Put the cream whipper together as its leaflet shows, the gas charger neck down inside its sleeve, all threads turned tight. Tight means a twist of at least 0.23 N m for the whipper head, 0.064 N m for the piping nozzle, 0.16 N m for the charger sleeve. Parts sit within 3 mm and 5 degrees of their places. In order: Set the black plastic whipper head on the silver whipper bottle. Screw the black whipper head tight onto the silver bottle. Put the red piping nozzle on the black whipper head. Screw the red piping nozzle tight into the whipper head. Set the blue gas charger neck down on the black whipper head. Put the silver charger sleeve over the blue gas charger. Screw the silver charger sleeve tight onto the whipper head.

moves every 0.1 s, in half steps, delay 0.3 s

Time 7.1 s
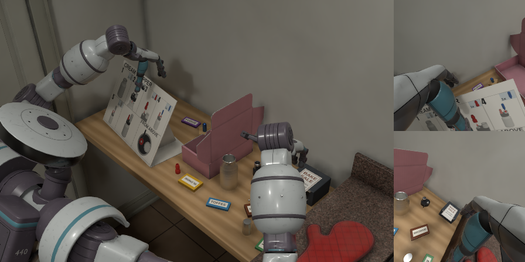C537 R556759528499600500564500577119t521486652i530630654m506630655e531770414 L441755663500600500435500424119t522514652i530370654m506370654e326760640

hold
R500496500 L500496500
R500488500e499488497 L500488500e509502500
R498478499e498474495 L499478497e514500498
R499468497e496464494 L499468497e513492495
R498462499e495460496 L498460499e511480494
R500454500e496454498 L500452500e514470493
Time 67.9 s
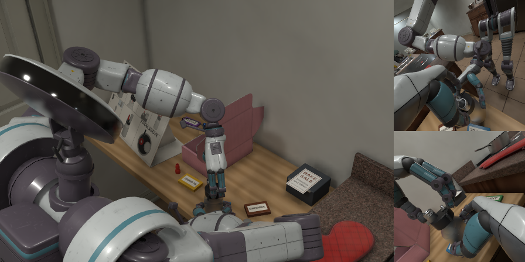C537 R500810542509538592599500490060t521516653i529596655m505596654e552739446 L501783543501600500481500598071t522489654i533397655m509398655e397691578

L438468576498486501500e426490502
L437486589498476501500e420496499
L440490594498470501500e420498496
L447488596500466500500e425498493
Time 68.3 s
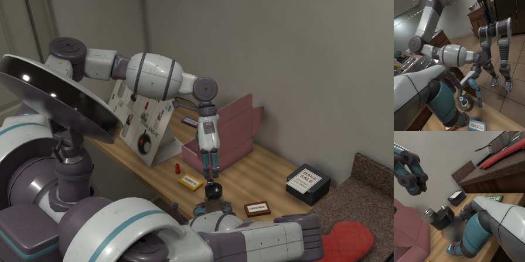C537 R501809541509538592599500490060t520516653i529596655m506596654e552739446 L494768551500600501479499598070t522488654i533397655m509397655e389682579

L450486597500466500500e431498491
L453486598501466502500e438498491
L454486599501464502500e446498491
L455494601502464499500e454502493
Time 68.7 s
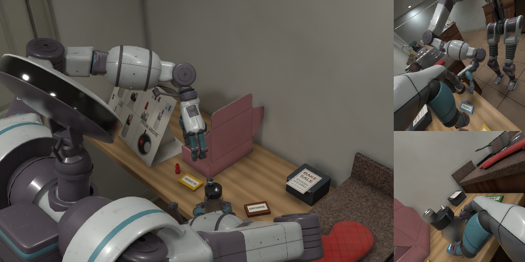C537 R501809542509538592599500490060t520516653i529596655m506596654e552739446 L482766571501600499458501591070t522487654i533397655m509397655e372682578

L458504601502464499500e461506493
L461534589501466502500e472514495
L467558576501466502500e479520495
L477586552502466499500e483528497
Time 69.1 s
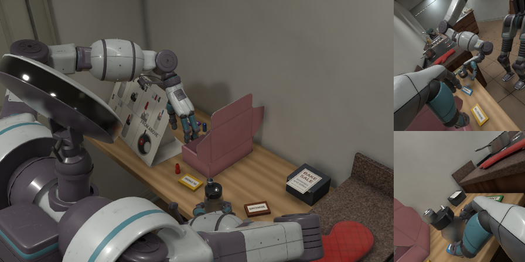C537 R500809542509538592599500490060t520516653i529596655m506596654e552739446 L473764591500600500436501577070t522487654i533397655m509397655e360682576

L489600530503464498500e486532497
L495610511503468501500e492536498
L499602503502472499500e499534498
Rt503535493 L502590499502482499500e504530499
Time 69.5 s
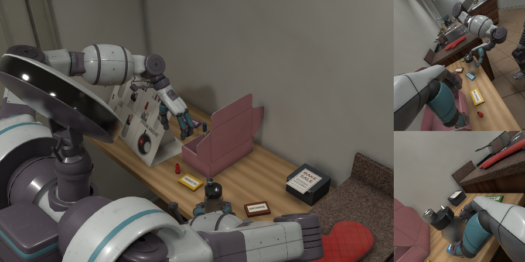C537 R500810542509538592599500490060t520516653i529596655m506596654e552739446 L467777606500600499419501559070t522487654i533397655m509397655e356686575

L501574497e510528500
L502558496502498499500e511524502
L503542498e508518502
L501528497
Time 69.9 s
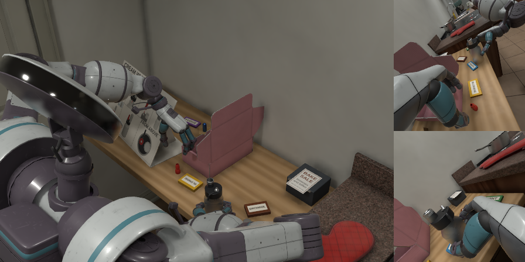C537 R500810542509538592599500490060t521517653i529596655m506596654e552739446 L466797607499600499410500544070t522487654i533397655m509397655e356693575

hold
hold
hold
L500500500500502500500i500501500m501501500
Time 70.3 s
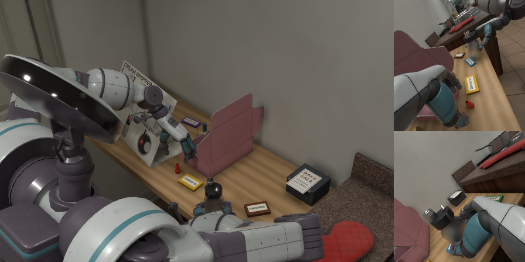C537 R500810542509538592599500490060t521516653i529596655m506596654e552739446 L467805606500600500410500544070t522487654i533397655m509397655e358697576

Lt500496500i500504500m501504500
L500500500500502500500t500493500i500507500m500508500
L499504498t500490500i500510500m500510500
L500518493t500489500i500511500m500511500
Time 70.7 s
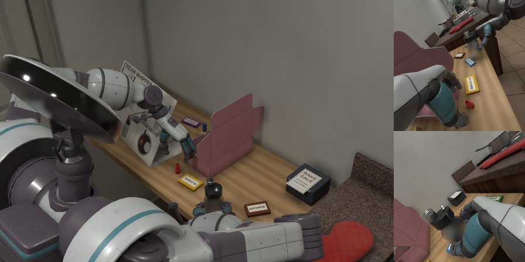C537 R500810541509538592599500490060t521516653i529596655m506596654e552739446 L467805606500600500410500544069t522487654i533397655m509398655e358697576

L500536486500498500500t500490500i500511500m500511500
L501546487t500491500i500505500m500506500
L501546494t500497500i500504500m500504500
L500538500t500500499i500501500m500501500e513514501
